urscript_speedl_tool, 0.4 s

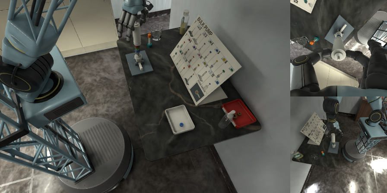R -69 536 797, -2 100 0, -64 -1 -77, 36, tips 0 -31 158, 30 95 176, 0 28 160, -30 95 176. Camera 1551, -3 83 55, 100 4 0

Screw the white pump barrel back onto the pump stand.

speedl(in_tool([0.001, -0.001, 0.015, 0.00, 0.01, 0.18]), a=5)
rq_move(221)
set_thumb([0.000, 0.000, 0.000])
set_index([0.000, 0.000, 0.000])
set_middle([0.000, 0.000, 0.000])
set_ring([0.000, 0.000, 0.000])
